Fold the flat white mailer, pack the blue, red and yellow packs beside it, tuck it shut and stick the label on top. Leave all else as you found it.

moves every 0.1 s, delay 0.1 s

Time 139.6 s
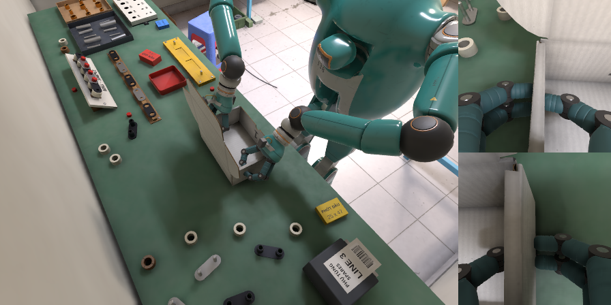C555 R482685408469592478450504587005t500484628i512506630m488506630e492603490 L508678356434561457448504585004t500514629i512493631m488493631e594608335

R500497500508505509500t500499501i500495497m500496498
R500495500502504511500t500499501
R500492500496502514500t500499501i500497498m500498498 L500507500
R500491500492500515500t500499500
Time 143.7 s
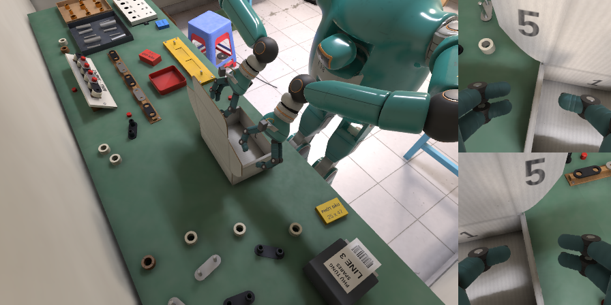C555 R486658411442580486476500597050t500466631i512532632m488533632e493591488 L513657358454581463434497575050t500534631i512467632m488467632e595588336

R506486506497521479500 L507486503518478490500
R505487507496522480500 L507486502518478490500
R505486507496522480500 L508486502518478491500
R505487507497521480500 L508487502517478491500
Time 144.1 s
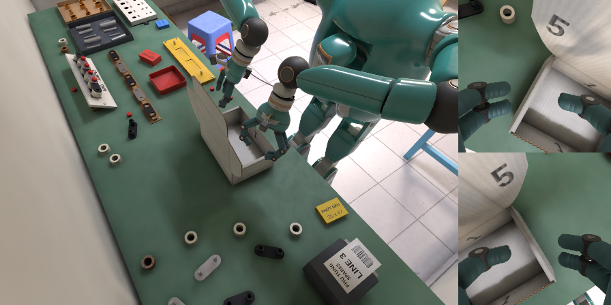C555 R489651414466594496510508599050t500466631i512532632m488533632e493590491 L517651360477594475413491548050t500534631i512467632m488467632e593586337

R505487506497520481500 L508488501516479491500
R505489506497518483500 L507489501515481492500
R503492504498514488500 L505492501512486494500
R502495503499509492500 L503495501507491496500
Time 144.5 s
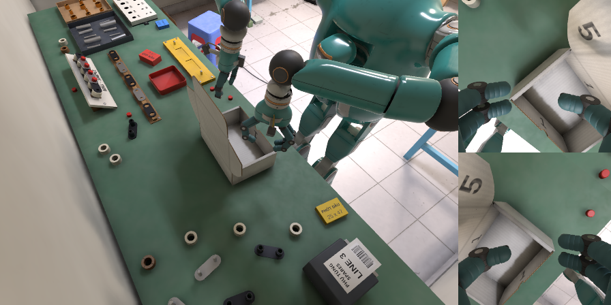C555 R492646417491600498540506592050t500466631i512532632m488533632e493590494 L520645361493600494402494518050t500534631i512467632m488467632e593586337

R501498501499504496500 L502499500503496498500
hold
R500501500
hold
